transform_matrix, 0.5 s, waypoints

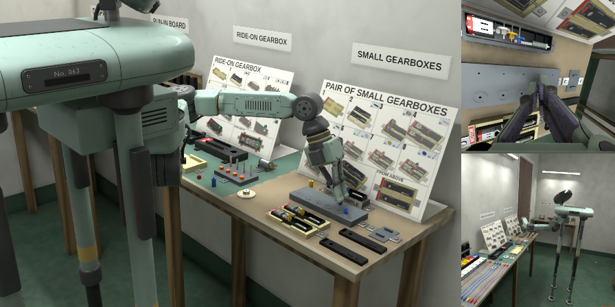R 684 -147 54, 9 -42 -90, 12 -89 43, 1. Base. Camera -261 -836 628, 59 71 -37, 77 -64 -1
matrix: 0.988 0.122 0.094 0.684 0.151 -0.894 -0.421 -0.147 0.033 0.430 -0.902 0.054; gripper: 0.001
base: 0.000 0.000 0.000

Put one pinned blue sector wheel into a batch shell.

matrix: 0.889 -0.457 0.044 0.630 -0.429 -0.861 -0.272 -0.139 0.162 0.223 -0.961 0.075; gripper: 0.000
